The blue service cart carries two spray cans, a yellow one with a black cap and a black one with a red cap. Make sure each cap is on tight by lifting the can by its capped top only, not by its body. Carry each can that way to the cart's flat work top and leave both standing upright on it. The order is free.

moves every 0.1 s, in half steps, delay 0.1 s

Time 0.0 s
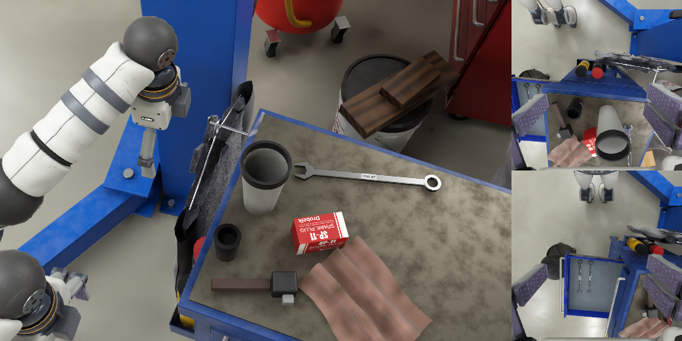C561 R447711302500600500521500598120e411683253 L476711382500600500521500598120e430686344

hold
R496490501 L496490501
R491474502500500497500e476470511 L491472502500500497500e477470512
R490460503499500496500e454446519 L490458503499500496500e458442524
R494458502e446434528 L494458502e450430537
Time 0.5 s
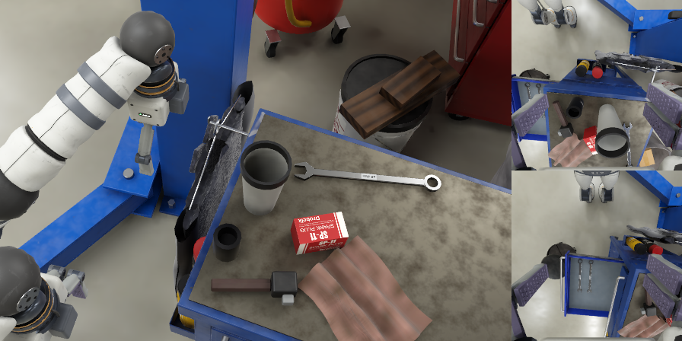C561 R446707302501600500521500598120e409682254 L475707382501600500521500598120e429684345

R507480500500500503500e463454530 L507482500500500503500e469448538
R518500497501500504500e485480521 L518504497501500504500e490476527
R515510496e500500507 Le503498510
hold
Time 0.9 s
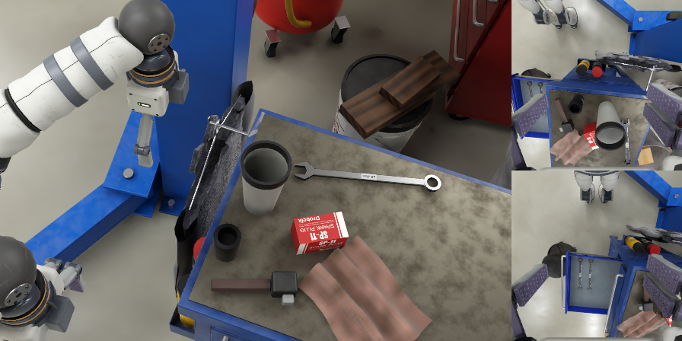C561 R448704302499600500521500598120e401672260 L476704382499600500521500598120e422673352

hold
R494494502
L500502500500500500460
L508526491496500501460
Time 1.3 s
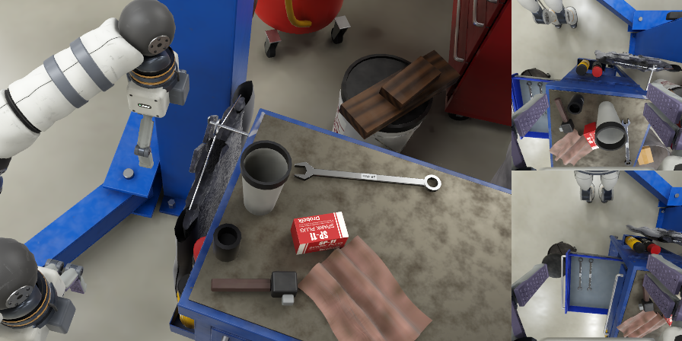C561 R447704302500600500521500598120e401672260 L476704382500600500521500598120e422673352

L515556484491498502460
L520582480487496502500
L525594477486496501460
L525598477484498499500
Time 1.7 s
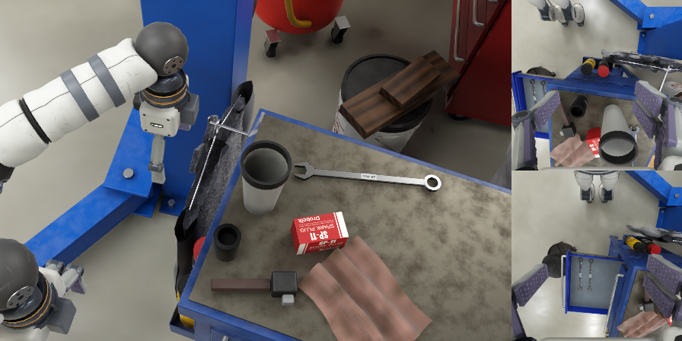C561 R447704302500600500521500598120e401672260 L480719378499600492519508598079e423675349

L521602477484498499500e518514484
L517602480485498496500
L516602481486498495500
L512604483487498492500
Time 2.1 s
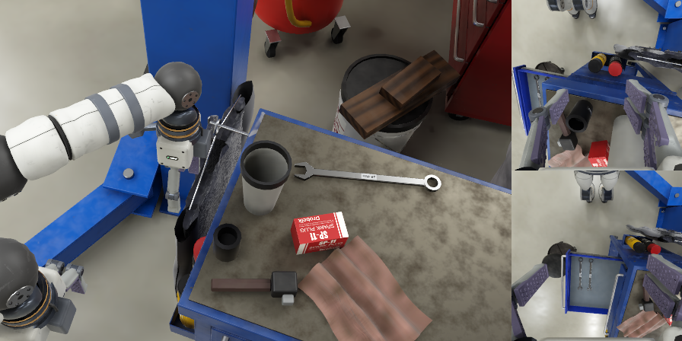C561 R447704302500600500521500598120e401672260 L484741373501598481518519596077e428678348

L508604484487498490500e517510500
L502604483489498486500e515510496
L496604481492500483500e510508497
L492602476497502480500e506504501
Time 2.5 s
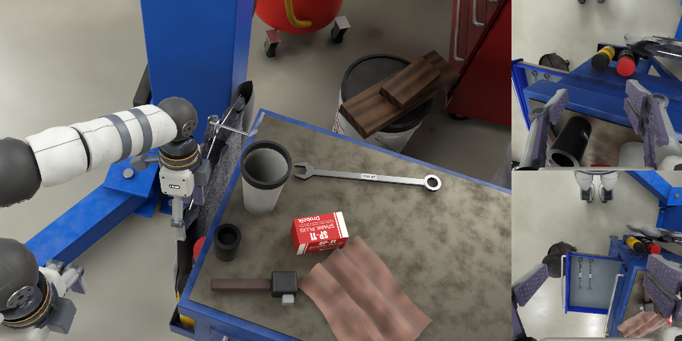C561 R447704302500600500521500598120e401672260 L485760370508596473519525595077e430679348

L491602472499502476500e505504496
L492596469504504472500
L491592467509508471500
L493580473510510473500e518504524
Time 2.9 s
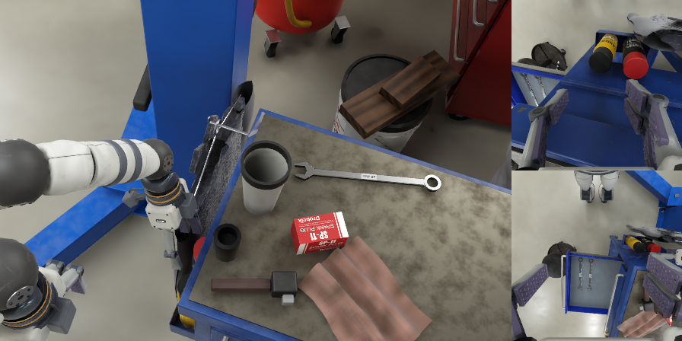C561 R447704302500600500521500598120e401672260 L483784363526593474527519594077e433681349

L494570482509512476500e529514523
L493564490509516478500e539528509
L494562495507520480500e546542485
L493560500506522478500
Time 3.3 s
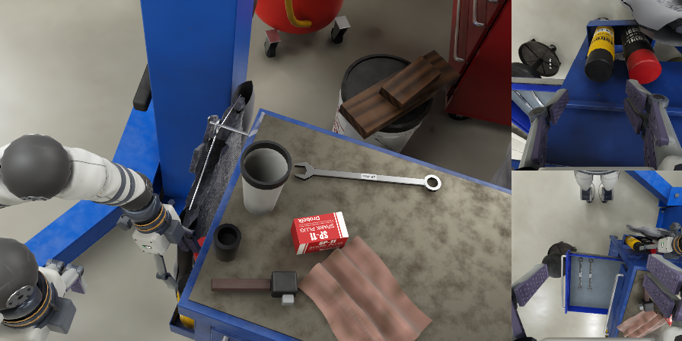C561 R447704302500600500521500598120e401672260 L481798361536590476539508592077e441686351

L491554504505522476500
L492538506504514482500
L498516504502506489500
hold
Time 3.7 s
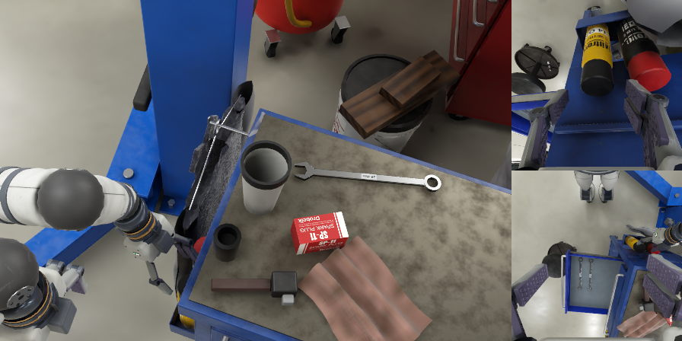C561 R447704302500600500521500598120e401672260 L480806362545586475549500587077e449697346

hold
hold
L512524493
L524548485
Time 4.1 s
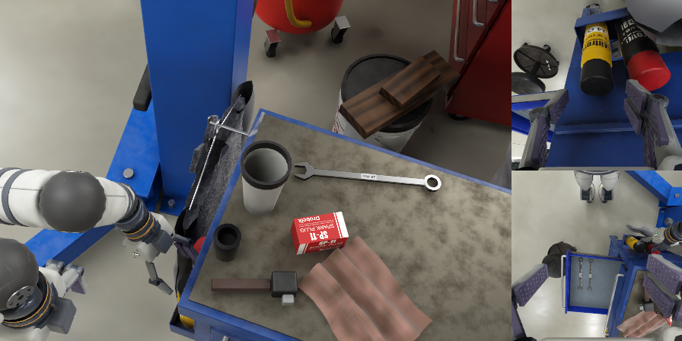C561 R447704302500600500521500598120e401672260 L481808361545585474549500587077e450698346

L527558483
L524548485
L518538487
L514528489
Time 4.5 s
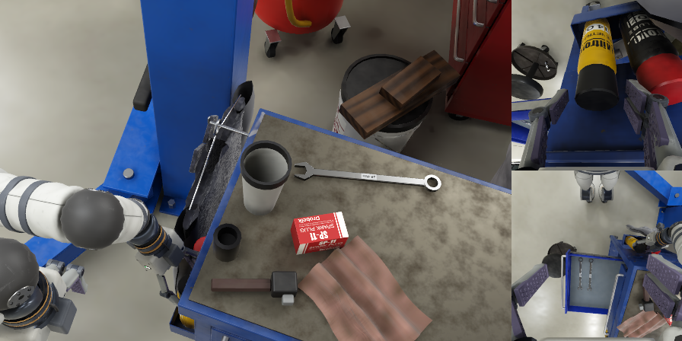C561 R447704302500600500521500598120e401672260 L486818358545586474549501587077e455708344

L508514494
hold
L500500500
L500500500500500500460
L500500500500500500460
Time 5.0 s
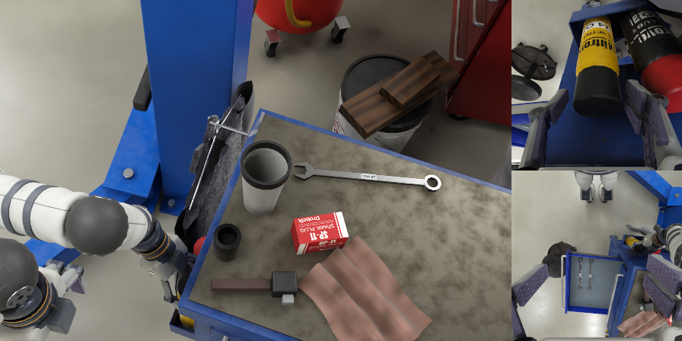C561 R447704302500600500521500598120e401672260 L487820357545586474549500587077e456710343

L500500500500500500460
hold
L500500500500500500460
L500500500500500500490
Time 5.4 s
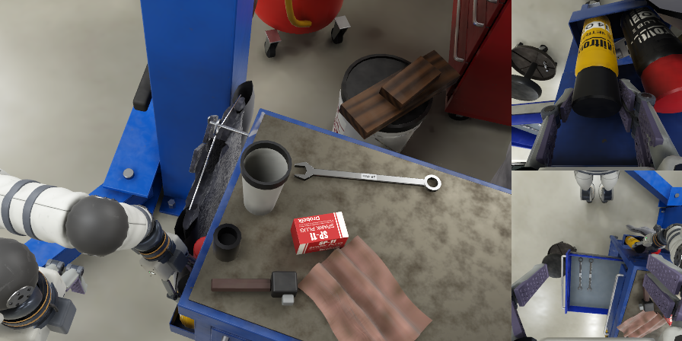C561 R447704302500600500521500598120e401672260 L487820357545585474549500587058e456710343

L500500500500500500490
L500500500500500500490
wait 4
L496480501500504497500
L492458503499506496500
L488432504498510494500e474442515
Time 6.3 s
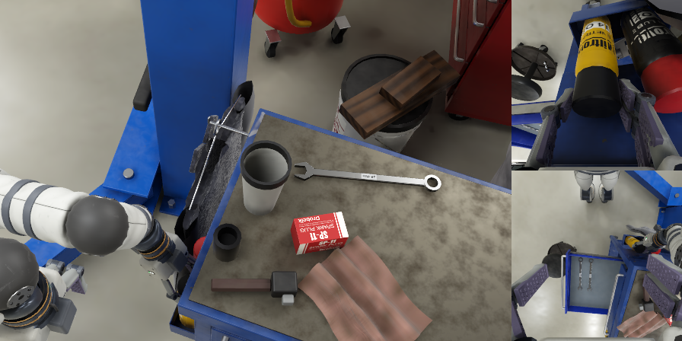C561 R447704302500600500521500598120e401672260 L486818357545585474550500586058e454707343

L485416506496516491500e468432524
L479406523494526489500e468428544
L474406539494532492500e471430561
L473404555494534495500
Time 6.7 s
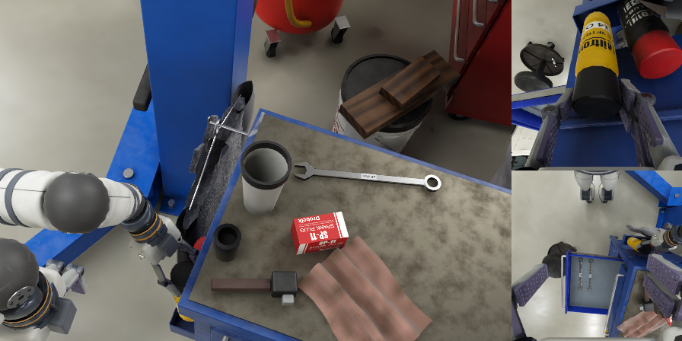C561 R447704302500600500521500598120e401672260 L482801361545582465562499578058e447692352

L475404561494532499500
L481406559496524505500e455454541
L492398553498518507500e454462509
L502392546500512510500e467480479
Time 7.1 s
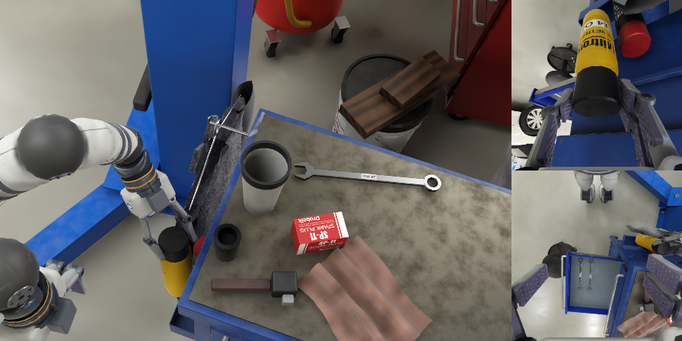C561 R447704302500600500521500598120e401672260 L478783371537580453576504565058e441683361

R497496500500500500500 L513388540503506508500e471484474
L523394538506502508500e478488481
L533394538508498507500e481488492
L538390534509494506500e484490495
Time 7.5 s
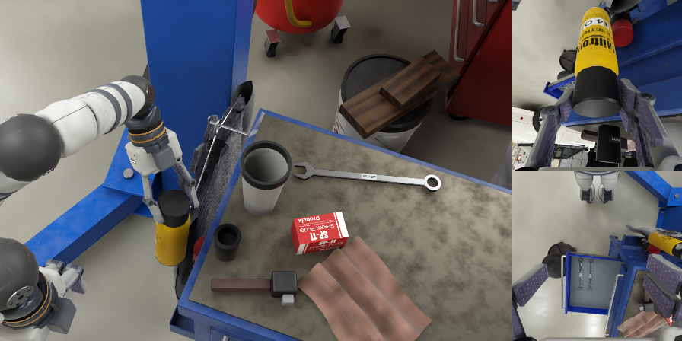C561 R447704302500600500521500598120e401672260 L480759381527584452579510561058e434679357

L535392527510492503500e485492496
L532392519511490502500e485492496
L530388510510490500500e486492498
L524386499507490500500e484490499
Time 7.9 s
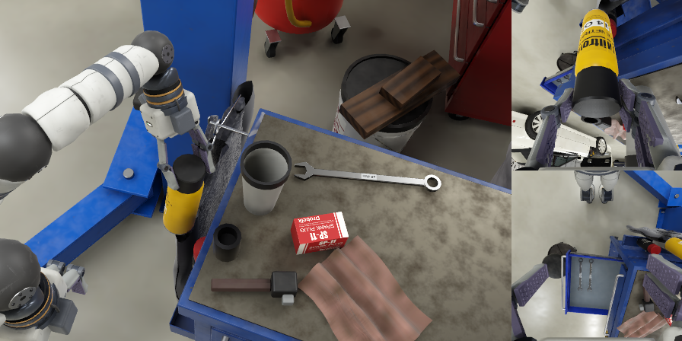C561 R447704302500600500521500598120e401672260 L487736386525588460575508566058e431677356

L520388490506488498500e487492500
L518390481505488496500
L518400474503488498500
L511436482
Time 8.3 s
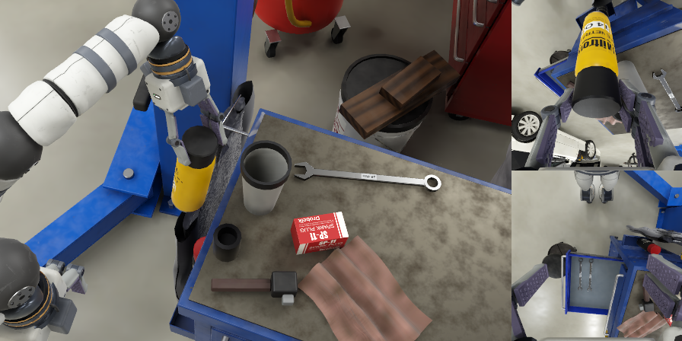C561 R447704302500600500521500598120e401672260 L491713384528590467569505572058e429676356

hold
hold
hold
hold
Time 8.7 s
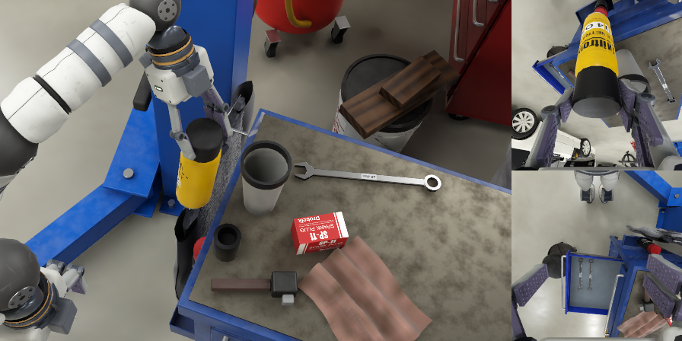C561 R447704302500600500521500598120e401672260 L493708382529590467568505573058e428676357

L509462478498496497500
L521428455495494494500
L530412436496492491500
L540422430494492489500e512508503
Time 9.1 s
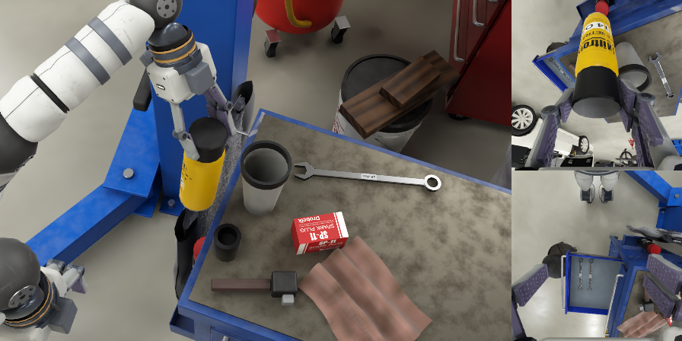C561 R447704302500600500521500598120e401672260 L495701378531589467566505575058e428675358

L558444427493494488500
L576470428492494486500
L588504444495494486500
L591532462502494489500
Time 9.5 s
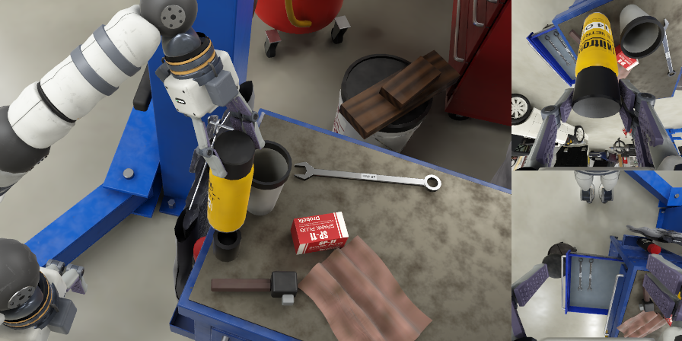C561 R447704302500600500521500598120e401672260 L508689362540585465562502578058e435679359

L576564481503496498500
L551584492504498505500
L524582499e513520460
L506566501502500503500
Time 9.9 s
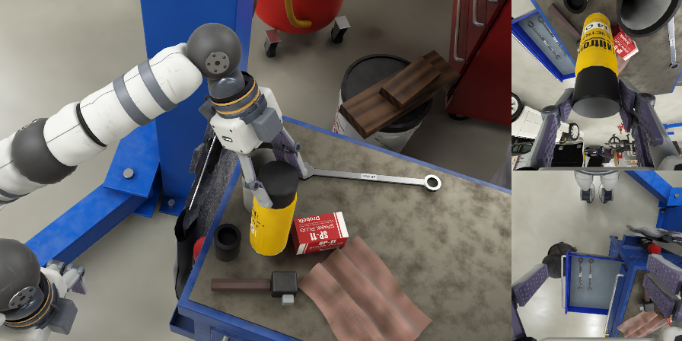C561 R447704302500600500521500598120e401672260 L522703358542585468560500580058e441685355

L497544502
L497530502
hold
L498502501
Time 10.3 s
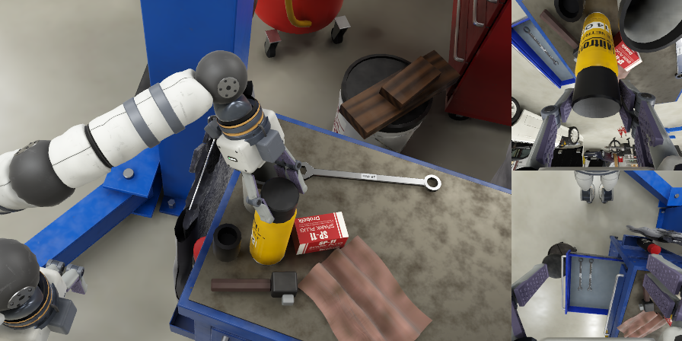C561 R447704302500600500521500598120e401672260 L522711358541586469560500580058e440686351

hold
hold
L500504500500500500519
hold
hold
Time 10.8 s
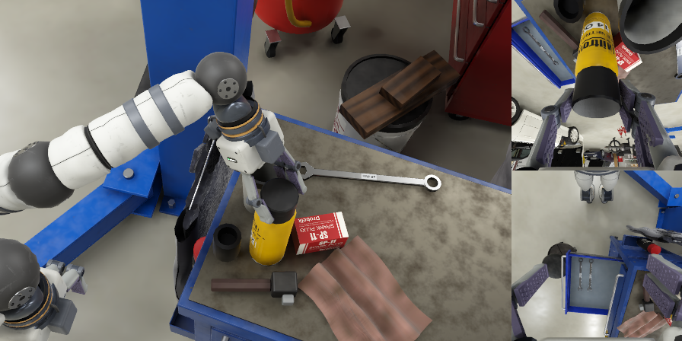C561 R447704302500600500521500598120e401672260 L522711358541585469560500580058e440686351

hold
L500498500
hold
hold
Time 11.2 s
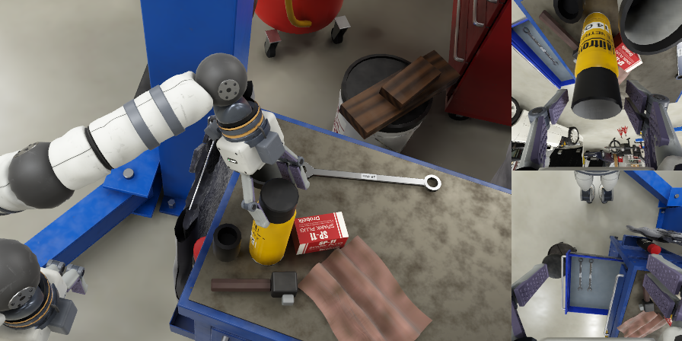C561 R447704302500600500521500598120e401672260 L522712358541586469560500580077e440686350

hold
L487490510
L471480521
L456476535
R498500501 L446484548500498500500
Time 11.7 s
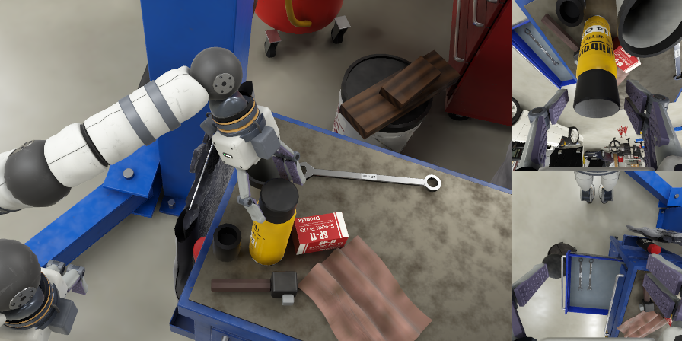C561 R447704302500600500521500598120e401672260 L519709361541585469560500580077e437683351

L439504562498496501500e469478498
L436528572496496505500e474484499
L439550575496494505500e481488502
L444562572495492504500e482488503
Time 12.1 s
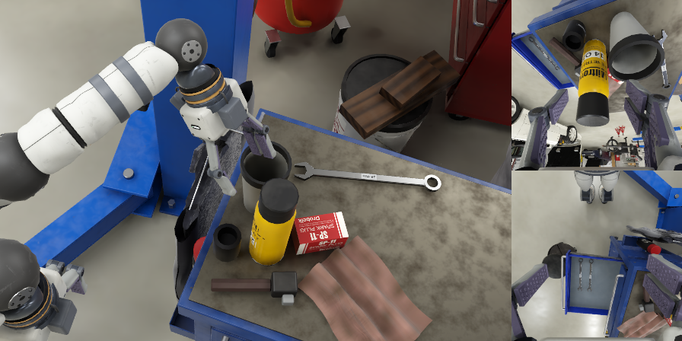C561 R447704302500600500521500598120e401672260 L506712374542585468558502581077e431679350

L449578563495492504500e494496502
L455584551497492502500e498498501
L462598536497492502500e505504496
L469606523498492501500e511508494
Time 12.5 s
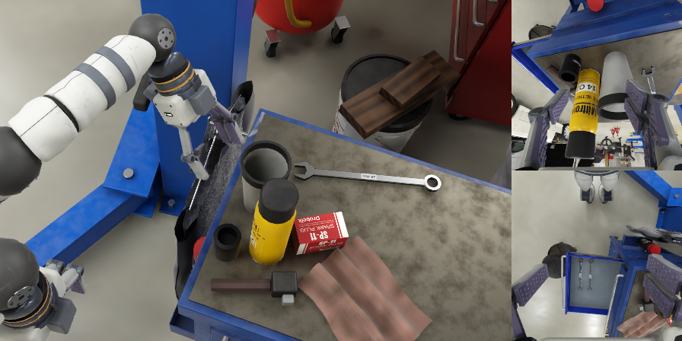C561 R447704302500600500521500598120e401672260 L496728386543584467553506584077e430678351

L473610510500492500500e514512492
L475606503499492498500e517514492
L475608496502492499500e522518493
L478606494503492498500e525520494
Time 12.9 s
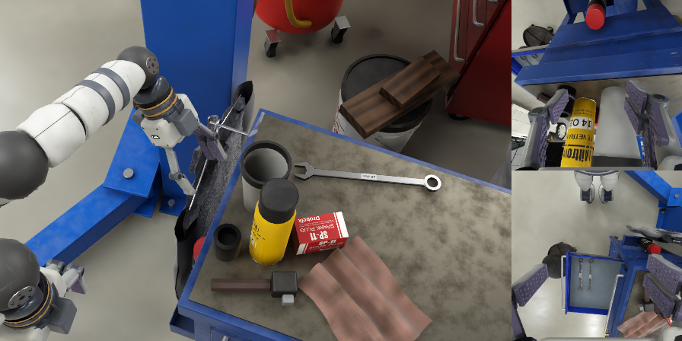C561 R447704302500600500521500598120e401672260 L491748387546583467550507587077e432680350

L482608489503494498500e530522500
L486614488503494498500e542532506
L493608488503496498500e547538510
L494608489502498496500e555544517
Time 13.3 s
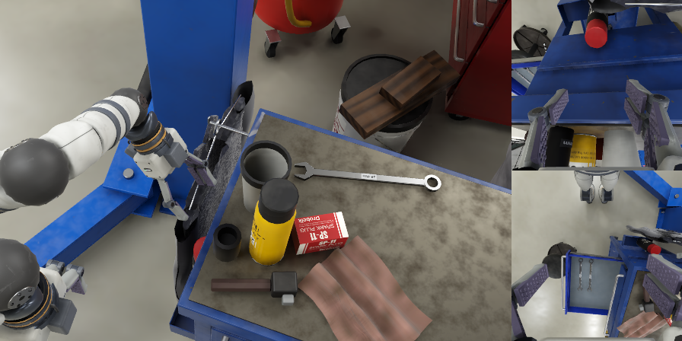C561 R447704302500600500521500598120e401672260 L487771385549582471546504589077e439685351

L497608490502500496500e561556522
Re500500500 L500608493502500493500e562566524
L500604493502502493500e561578525
L499592496500502493500
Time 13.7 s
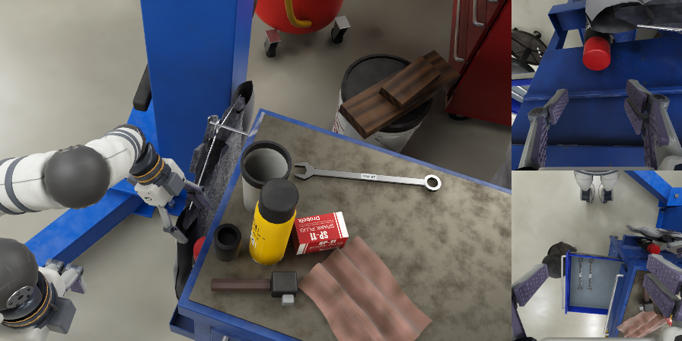C561 R447704302500600500521500598120e401672260 L486796383552581472545501589077e455700357

L500554497
L502522499
hold
hold
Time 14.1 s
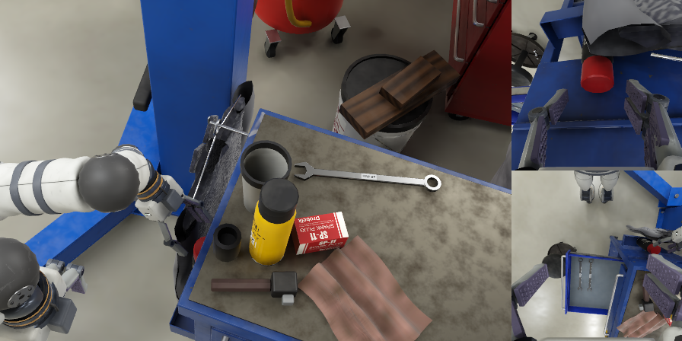C561 R447704302500600500521500598120e401672260 L486806383554579472546500589077e459706359

hold
hold
L514522492
L526546485
L532556483
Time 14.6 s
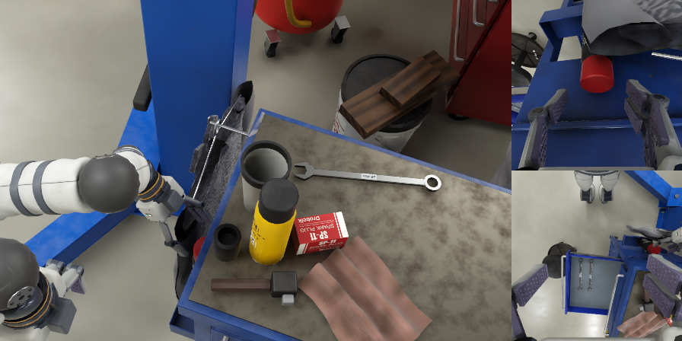C561 R447704302500600500521500598120e401672260 L487808382554579471546500589077e459707359

L529548486
L522538489
L514528492
L509516496
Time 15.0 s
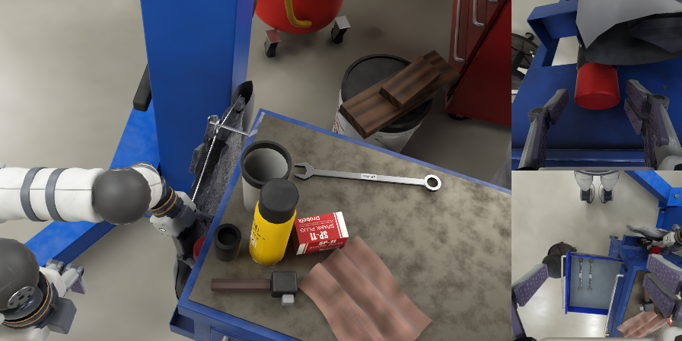C561 R447704302500600500521500598120e401672260 L494819379554579471546501589077e463717358

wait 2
L500500500500500500460
L500500500500500500460
L500500500500500500460
hold
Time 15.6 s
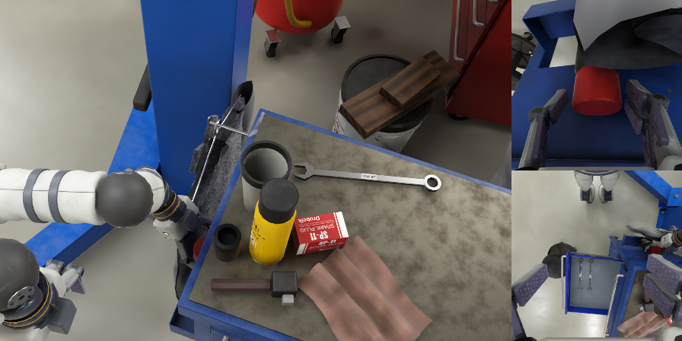C561 R447704302500600500521500598120e401672260 L495820379554579471546500589077e463718358

hold
L500500500500500500460
L500500500500500500460
L500500500500500500490
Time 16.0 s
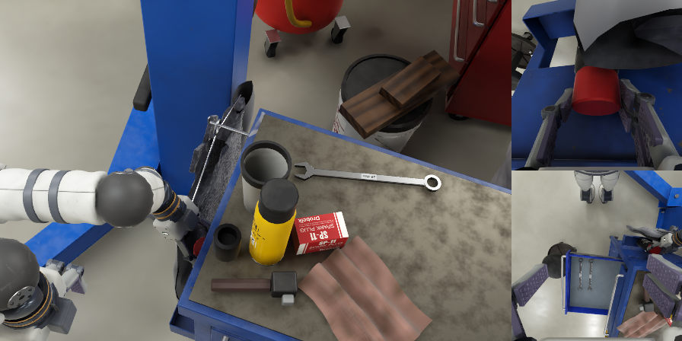C561 R447704302500600500521500598120e401672260 L494820379554579471546501589058e463718358

L500500500500500500490
L500500500500500500490
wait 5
L496480501500500497500
L492458503499502496500
L489430506498504491500
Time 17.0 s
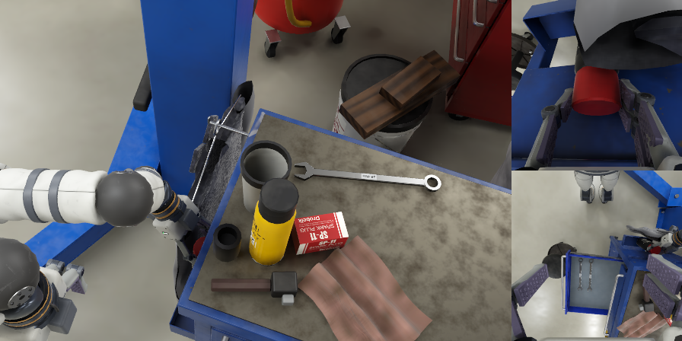C561 R447704302500600500521500598120e401672260 L494818379555579471546500589058e462715358

L484414505497506492500
L479400498494506492500
L474390489491508494500
L470386487490508497500
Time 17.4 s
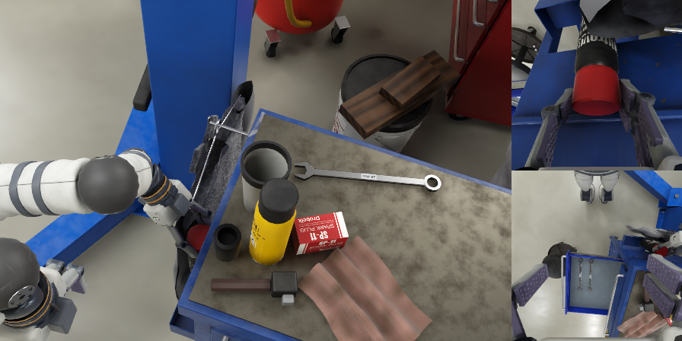C561 R447704302500600500521500598120e401672260 L490800379557575467550500587058e454699358

Re500500500 L469384488490506500500e432420483
L475384496493504500500e428430476
L484384505497502502500e424438474
L497386522500498503500e431450481
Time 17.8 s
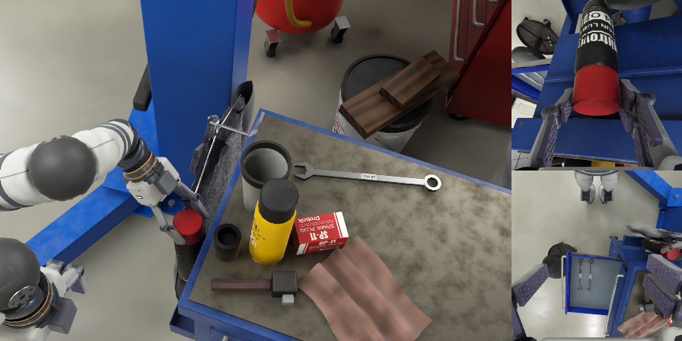C561 R447704302500600500521500598120e401672260 L485779377554574461553506585058e444687354

L507390537502496503500e447466489
L518394551504492502500e460474497
L524396559508490501500e474482502
L530400560510488503500
